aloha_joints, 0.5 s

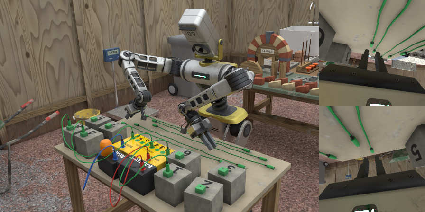R joints 111 40 -133 121 80 -101 -12, 357 -320 66, -1 -71 -71, 100 -2 0, 20. L joints 109 27 -129 118 88 -101 -5, 357 254 68, 1 71 -71, -100 1 0, 20. Torso joints 303. Base. Camera 1355 965 724, -65 -67 -35, -70 71 -5
[1.908, 0.469, -2.247, 2.057, 1.538, -1.764, -0.095, 0.18, 1.941, 0.693, -2.319, 2.107, 1.395, -1.765, -0.214, 0.18, 0.303, 0.000, 0.000, 0.000]

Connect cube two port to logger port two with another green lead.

[1.862, 0.592, -2.361, 2.062, 1.367, -1.687, -0.145, 0.18, 1.861, 0.846, -2.372, 2.090, 1.183, -1.719, -0.311, 0.18, 0.306, 0.000, 0.000, 0.000]
